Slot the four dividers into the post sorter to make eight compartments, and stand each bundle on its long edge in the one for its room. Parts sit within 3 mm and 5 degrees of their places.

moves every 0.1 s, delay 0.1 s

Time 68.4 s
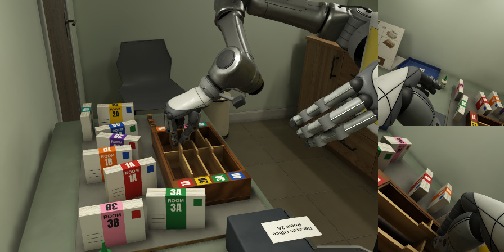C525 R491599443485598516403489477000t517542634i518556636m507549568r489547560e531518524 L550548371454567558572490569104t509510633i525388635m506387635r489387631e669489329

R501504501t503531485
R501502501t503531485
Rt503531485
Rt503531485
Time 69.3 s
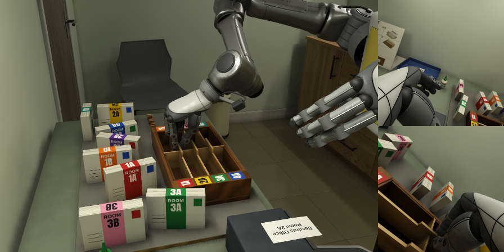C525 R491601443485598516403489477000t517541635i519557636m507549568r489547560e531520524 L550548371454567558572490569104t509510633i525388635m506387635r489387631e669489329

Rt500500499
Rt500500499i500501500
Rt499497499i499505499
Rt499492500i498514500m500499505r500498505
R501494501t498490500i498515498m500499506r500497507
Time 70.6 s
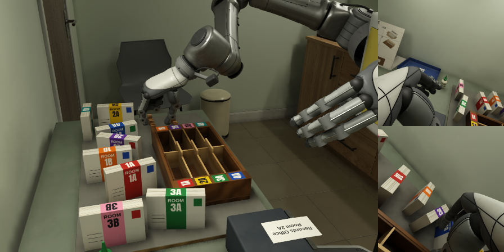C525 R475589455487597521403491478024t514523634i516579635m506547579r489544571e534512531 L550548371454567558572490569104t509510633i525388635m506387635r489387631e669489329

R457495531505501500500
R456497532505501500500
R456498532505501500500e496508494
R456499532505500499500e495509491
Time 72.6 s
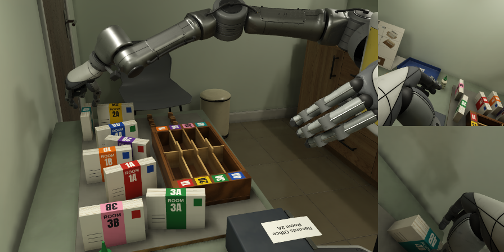C525 R418595494492592539402500480023t514523634i517578635m507547580r489544571e528533515 L550549371454567558572490569104t509510633i525388635m506387635r489387631e669489329

R502508501t501504500i500496500
R502502501t501503500i500496500
Rt501503500i500496500
Rt501503500i500495500
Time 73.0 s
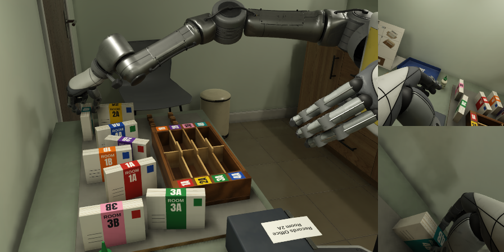C525 R418599495491591540402500480016t515528634i517573635m507547580r489544571e528535515 L550549371454567558572490569104t509510633i525388635m506387635r489387631e669489329

Rt501503500i500495500
Rt501503500i500495500
Rt500501500i500497499
Rt500508498i501492497m500500498r500500498
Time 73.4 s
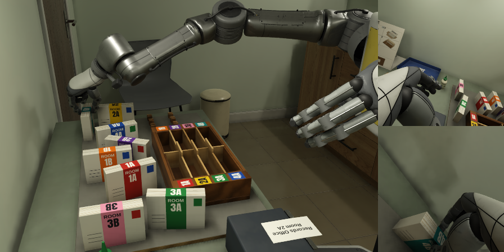C525 R418599495491591540402500480012t515530634i517569636m507547580r489544571e528535515 L550549371454567558572490569104t509510633i525388635m506387635r489387631e669489329

R502497501t501515496i502486495m500500496r500500497
R502488501t501517495i502485495r500500497
R501476501t501517495m500500497r500500497
R501461501t501516495i502485495m500500497r500500497
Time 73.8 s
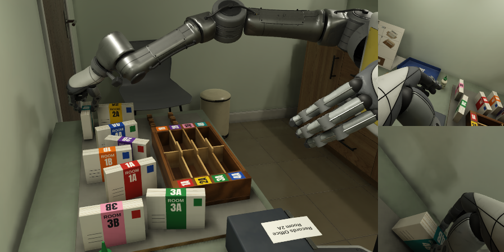C525 R418596495491591540402500480010t515531634i517568635m507547576r489544568e528535516 L549549371454567558572490569104t509510633i525388635m506387635r489387631e669489329

R504451500t501516496m500500497r500500497e502475497
R513448497t501516496m500500497r500501497e506464506
R524452493t501516496m500500497r500501497
R538465488t501516495m500500497r500501497
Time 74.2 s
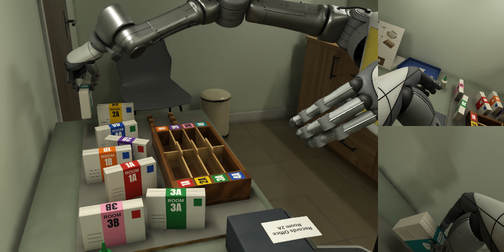C525 R421577493491591540402499479010t515531634i516568635m507547573r489544564e529523518 L550549371454567558572490569104t509510633i525388635m506387635r489387631e669489329

R548477484t501516495m500500497r500501497
R553488483499499499500t501516495m500501497
R554493482t501516495r500501498e514474521
R555498481500499499500t501516495m500501498r500501499e513477515
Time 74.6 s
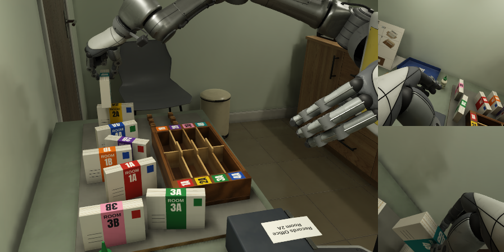C525 R440569487490591539402499478010t515531634i516568635m507548569r489546561e535508530 L550549371454567558572490569104t509510633i525388635m506387635r489387631e669489329

R555499481t501516495e511481511
R555500481t501516495e510484509
R555499481499499498500t501516495e509485506
R555500481t501516495e508486503
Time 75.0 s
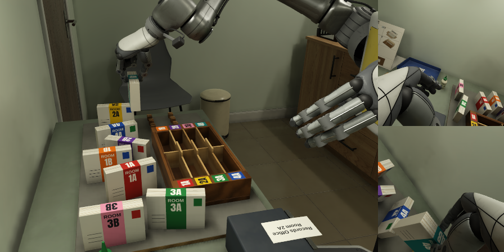C525 R462568479489591540403498478010t515531634i516568635m507548567r489546560e541499536 L550549371454567558572490569104t509510633i525388635m506387635r489387631e669489329

R555500481500499499500t500516496e507487500
R555501481t500516496e506488496
R555500480t500516495e505488493
R555501480500499499500t500516495e504488490
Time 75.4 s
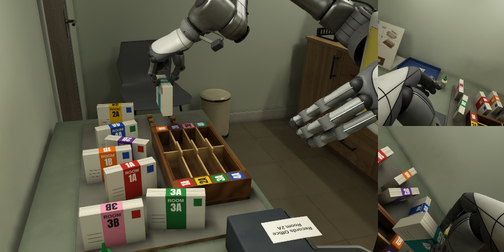C525 R484569471489591539403498476011t515531634i516568635m507548567r489546560e544493537 L550549371454567558572490569104t509510633i525388635m506387635r489387631e669489329

R554502481t500516495e503489488
R552506482t500516495e501491485
R547509484500500498500t500516495e499494482
R534512488t500516495
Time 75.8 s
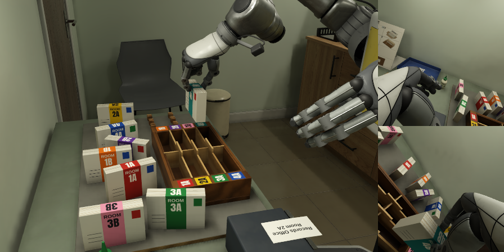C525 R505570463488591539403498475010t515531634i516568635m507548567r489546560e546489533 L550548371454567558572490569104t509510633i525388635m506387635r489387631e669489329

R521512493t500516495
R510508497t500516495
Rt500516495
Rt500516495
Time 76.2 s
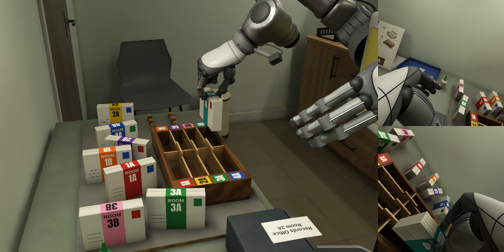C525 R512574460490591539403500475010t515531634i516568635m507548567r489546560e545489528 L550549371454567558572490569104t509510633i525388635m506387635r489387631e669489329

R501499501t500516495
R501501501t500516495
R500508501t500516495
R499516501t500516495
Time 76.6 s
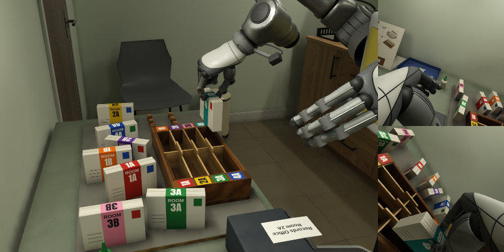C525 R512575460490591539403500475010t515531634i516568635m507548567r489546560e545489528 L550548371454567558572490569104t509510633i525388635m506387635r489387631e669489329

R499524500t500516495
R500528500501499500500t500516495
R501530501t500516495e489518492
R501528501500500500500t500516495
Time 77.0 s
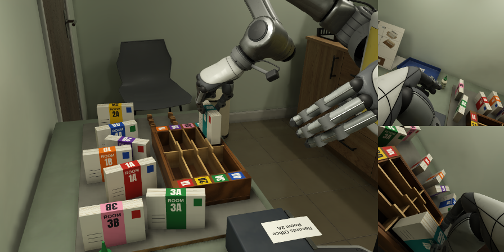C525 R512585460490591540403501474010t515531634i516568635m507548567r489546560e541495526 L550549371454567558572490569104t509510633i525388635m506387635r489387631e669489329

R501522501t500516495
R501516501t500516495
R501512501t500516495
R501509501t499516495
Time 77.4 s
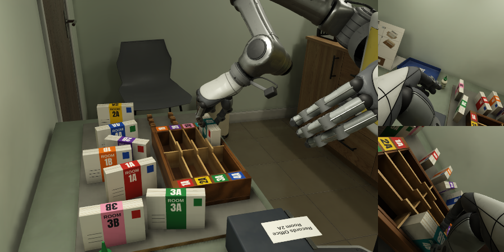C525 R512594460490591540403501475010t515531634i516568635m507548567r489546560e537501524 L550548371454567558572490569104t509510633i525388635m506387635r489387631e669489329

Rt499516495
R501501501t499516495
Rt499516496
Rt499516496
Rt499512497i502489497
Rt500504499i501496499
R501500501499500500500t500500499i500501500
Rt500499500
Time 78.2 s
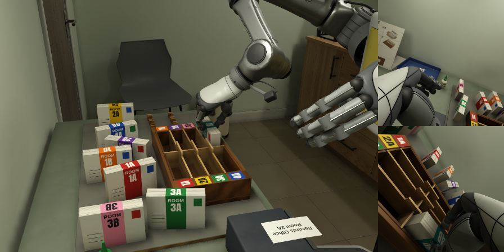C525 R512596460490591540403501475011t515531634i517568635m507548567r489546560e536503524 L550548371454567558572490569104t509510633i525388635m506387635r489387631e669489329

R501498501500500500500i500501500
R501489500t500499500
R499479497500499500500t500498500i500503500
R492474485500495500500t499493500i500507500m500499504r500499503e507482494
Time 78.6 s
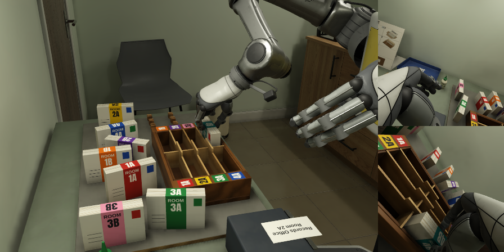C525 R512595460490591540403501475014t515529634i517570635m507548567r489546560e537503524 L550549371454567558572490569104t509510633i525388635m506387635r489387631e669489329

R485475473500490501500t499494500m500499506r500499506
R482481466501485501500i500505500m500500506r500499507
R482488467500482501500m499500507r500499506
R483493469500481501500m499500506r500499505
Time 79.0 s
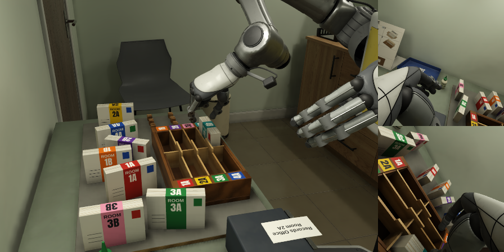C525 R506585450485591539407500463023t514523634i516577635m507547573r489545566e538497520 L550549371454567558572490569104t509510633i525388635m506387635r489387631e669489329

R484495470499481501500m500500505r500499503
R484496470499480501500r500499502e496507493
R484497469500480501500
R483498469500480501500
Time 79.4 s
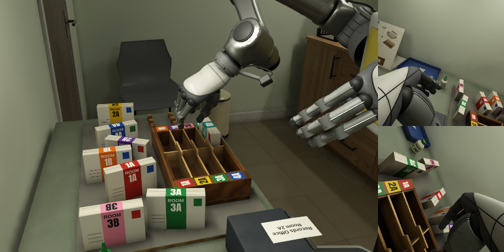C525 R498583437475591534420500439024t514523634i517579635m507547579r489544571e537499517 L550548371454567558572490569104t509510633i525388635m506387635r489387631e669489329

R483499470499480501500
R483499471499480501500
R483499471499480501500
R483499469499480501500e497507485
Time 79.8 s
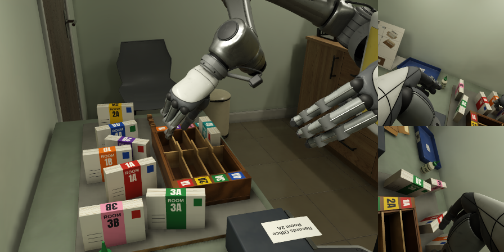C525 R491582424465590526440500420024t514523634i517579635m507547580r489543571e535503513 L550549371454567558572490569104t509510633i525388635m506387635r489387631e669489329

R483500469499481501500e497508483
R484500470500481501500
R483501471500480501500
R483502471499480500500
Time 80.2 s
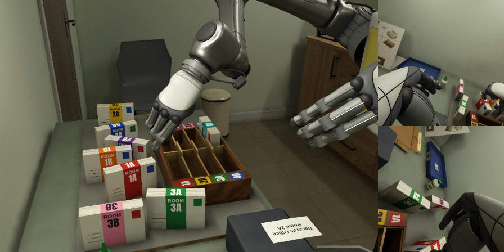C525 R483582410459590516464500407024t514523634i517579635m507547580r489543571e534505506 L550549371454567558572490569104t509510633i525388635m506387635r489387631e669489329

R483503470499480500500
R482502470500481501500
R482501470500481502500
R482502469499481502500
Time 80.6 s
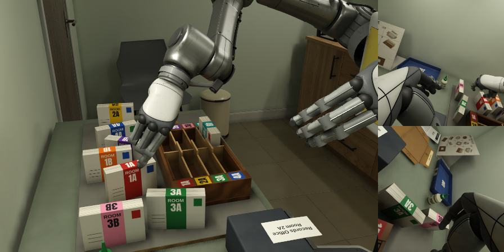C525 R475584397456590504491501400024t514523634i517579635m507547580r489543571e535507494 L550548371454567558572490569104t509510633i525388635m506387635r489387631e669489329

R482506469499481501500
R481510470500483501500
R482513469500485501500
R488516477500491501500
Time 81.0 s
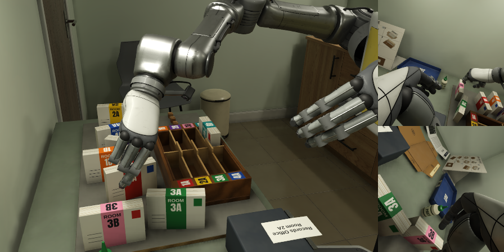C525 R467586383456589492517500401024t514523634i517579635m507547580r489543571e533526482 L550548371454567558572490569104t509510633i525388635m506387635r489387631e669489329

R494517488500496501500
R497509498
hold
R501499502
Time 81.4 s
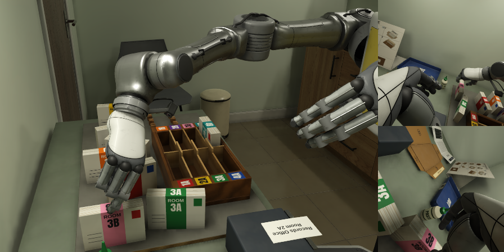C525 R464593376457589488526500403024t514523634i517579635m507547580r489543571e538538467 L550549371454567558572490569104t509510633i525388635m506387635r489387631e669489329

R502498501500500501500
hold
hold
hold
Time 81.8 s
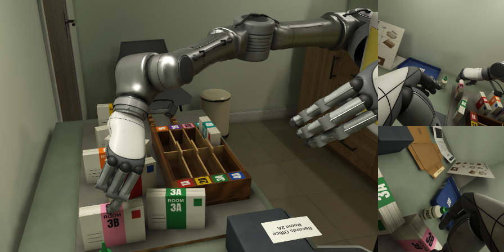C525 R463592376456589488526500403024t514523634i517579635m507547580r489543571e538538467 L550549371454567558572490569104t509510633i525388635m506387635r489387631e669489329

hold
R502499503
hold
hold
hold
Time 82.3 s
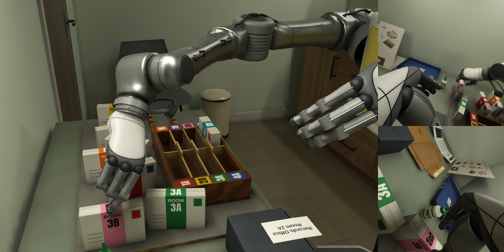C525 R463592376456589488525500403024t514523634i517579635m507547580r489543571e537538468 L550549371454567558572490569104t509510633i525388635m506387635r489387631e669489329

R503509502t500502500i499498500
R503517503t501504500i500497500
R503516503i500496500
R502507502t500503500i500496500
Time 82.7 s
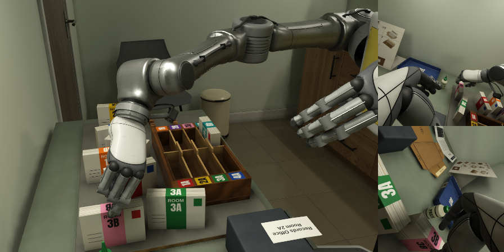C525 R464596377456589489526500403022t514524634i516577635m507547580r489543571e537540469 L550548371454567558572490569104t509510633i525388635m506387635r489387631e669489329

R502502502t501503500i500496500
Ri500496500
Rt500503500i500496500
Ri500496500
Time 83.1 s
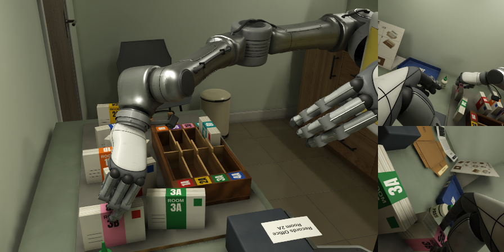C525 R464599377456589488526500403015t515528634i516572635m507547580r489543571e537542469 L550548371454567558572490569104t509510633i525388635m506387635r489387631e669489329

Rt500503500i500496500
Ri500501500
Ri500497499
R502497501t500508498i501491497m500500498r500500498
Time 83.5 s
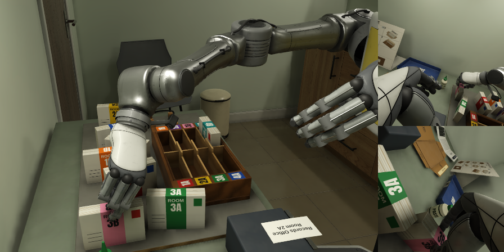C525 R464599377456589488526500403013t515530634i516571635m507547580r489543571e537542469 L550548371454567558572490569104t509510633i525388635m506387635r489387631e669489329

R502488501t501514496i502484495m500500496r500500497
R502475502t501516495i502484495r500500497
R502460502t501516496m500500497r500500497
R503450503t501515496m500500497r500500497
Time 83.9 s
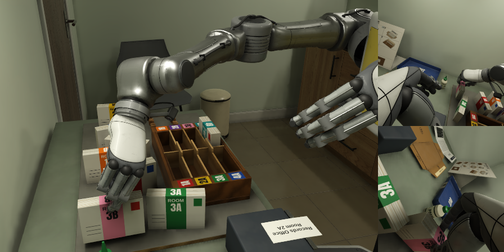C525 R463593377456589488526500403010t515531634i516568635m507548576r489543568e537539469 L550549371454567558572490569104t509510633i525388635m506387635r489387631e669489329

R505444506500504500500t501515496m500500497r500500497
R507444510500509500500t501515496m500500497r500501497
R509449516500514500500t501515496m500500497r500501497e497456525
R512457521501518499500t501515496m500500497r500501497e502451526
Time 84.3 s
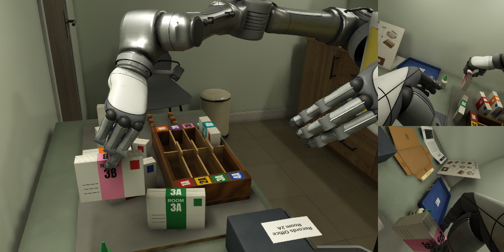C525 R465571379455589492517500402010t515531634i516568635m507548572r489544564e536527474 L550549371454567558572490569104t509510633i525388635m506387635r489387631e669489329

R514466527501519499500t501515496m500500497e505451528
R516473530500519499500t501515496m500500497r500501498
R517479534500520499500t501515496m500501498
R518483536501520499500t501515496r500502499
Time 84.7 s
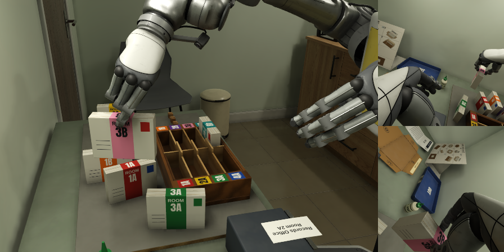C525 R470558391455589505491501400010t515531634i516568635m507548569r489545561e537506487 L550549371454567558572490569104t509510633i525388635m506387635r489387631e669489329

R519487538501520499500t501515496
R519491538501520499500t501515496e516466520
R519494538500520499500t501515496
R519496538501520499500t501515496
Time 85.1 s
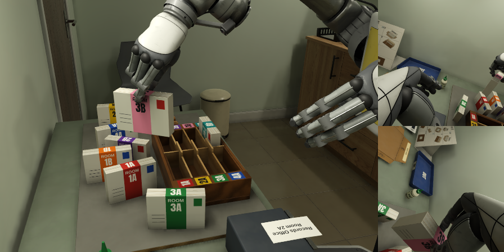C525 R478553406459589518463502407011t515531634i516568635m507549568r489547560e543489498 L550548371454567558572490569104t509510633i525388635m506387635r489387631e669489329

R519498539501520499500t501515496
R519499539501520499500t501515496e513481514
R519499539501520499500t501515496e514482512
R518499539501520499500t501515496e513484511
